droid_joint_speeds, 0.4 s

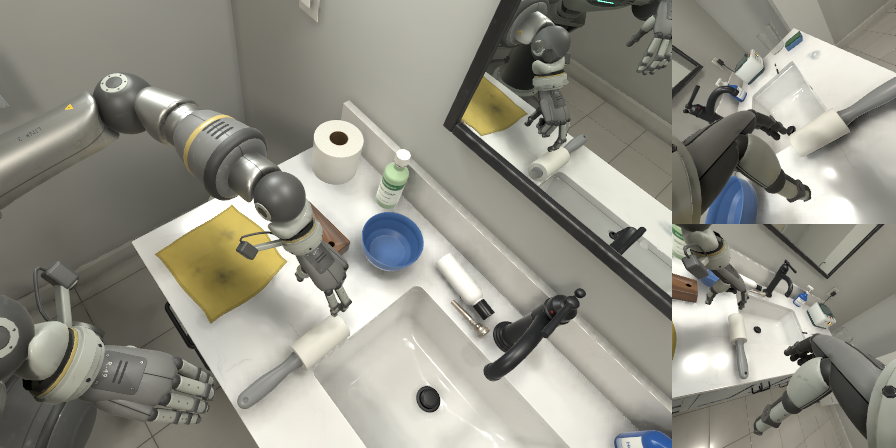R joints 147 17 -84 108 -100 96 -90, 606 52 233, 0 0 -100, 100 0 0, 81, tips 13 -10 103, 18 89 104, 3 90 105, -11 90 102, -24 88 86. L joints -46 126 82 88 97 -53 -1, 773 238 102, 2 0 -100, -83 56 -2, 72, tips 13 3 104, 20 -82 105, 5 -82 105, -8 -34 55, -18 -33 50. Torso joints 127. Camera 760 -15 743, 4 52 -85, 99 11 11

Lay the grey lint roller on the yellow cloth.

[0.00, 0.00, 0.00, 0.00, 0.00, 0.00, 0.00, 0.00, 0.000, 0.000, 0.000, 0.000, 0.000, 0.000, 0.000, 0.000, 0.000, 0.000, 0.000, 0.000, 0.000, 0.000, 0.000, -0.11, 0.32, 0.04, -0.14, 0.14, 0.03, -0.23, 0.11, 0.000, 0.000, 0.000, 0.000, 0.000, 0.000, 0.000, 0.000, 0.000, 0.000, 0.000, 0.000, 0.000, 0.000, 0.000, 0.000]
